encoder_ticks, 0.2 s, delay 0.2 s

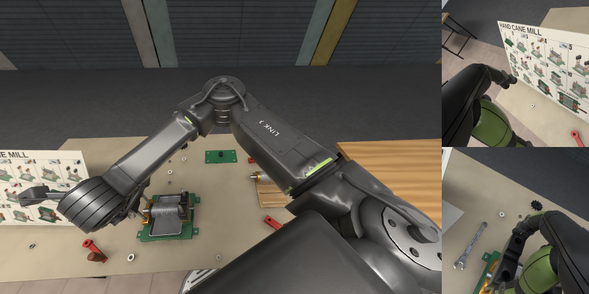R joints 97 -2 -98 111 -122 100 -39, 387 106 1011, 11 22 -97, 92 -40 2, 77, tips 15 2 125, 23 94 125, 6 94 125, -10 43 56, -22 41 51. L joints 114 71 -86 125 -107 104 -99, 414 337 1152, 0 0 -100, -83 -56 -1, 96, tips 15 10 123, 24 -103 125, 6 -104 125, -10 -40 66, -21 -40 59. Torso joints 450. Base. Head -28 47. Camera 94 -34 1418, 60 -32 -73, -47 -88 0
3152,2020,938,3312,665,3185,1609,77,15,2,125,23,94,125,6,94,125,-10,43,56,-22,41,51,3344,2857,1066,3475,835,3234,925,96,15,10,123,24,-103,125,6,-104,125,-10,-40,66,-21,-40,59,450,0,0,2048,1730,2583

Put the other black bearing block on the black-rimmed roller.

3144,2020,943,3311,658,3192,1604,63,19,52,116,22,67,125,5,69,121,-10,43,55,-22,41,51,3347,2855,1068,3472,838,3238,922,96,15,10,123,23,-104,124,6,-105,125,-10,-40,65,-21,-40,59,447,0,0,2048,1730,2583
